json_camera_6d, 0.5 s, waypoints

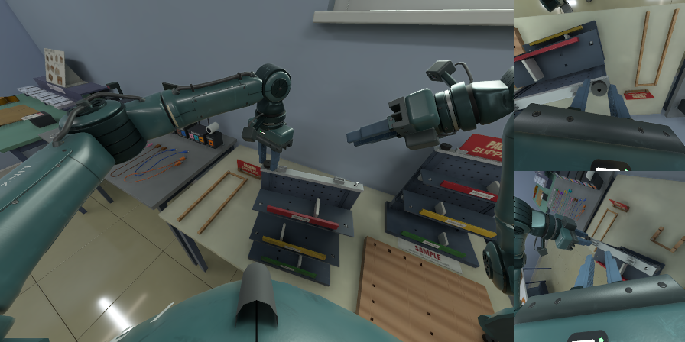R 209 -68 360, -61 17 77, 79 14 59, 20. L 32 -24 490, 1 73 68, -68 -49 54, 33. Base. Head 0 42. Camera 640, 0 -74 -67
{"right": {"position": [0.209, -0.068, 0.360], "rotation": [0.006, -0.976, 0.218, 0.793, 0.137, 0.594], "gripper": 0.020}, "left": {"position": [0.032, -0.024, 0.490], "rotation": [-0.730, 0.468, -0.499, -0.684, -0.493, 0.538], "gripper": 0.033}, "base": [0.000, 0.000, 0.000], "head": [-0.001, 0.733]}

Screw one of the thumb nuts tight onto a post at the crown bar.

{"right": {"position": [0.208, -0.068, 0.360], "rotation": [0.006, -0.976, 0.217, 0.794, 0.137, 0.592], "gripper": 0.020}, "left": {"position": [0.032, -0.024, 0.489], "rotation": [-0.081, 0.677, -0.732, -0.997, -0.051, 0.064], "gripper": 0.033}, "base": [0.000, 0.000, 0.000], "head": [-0.002, 0.733]}
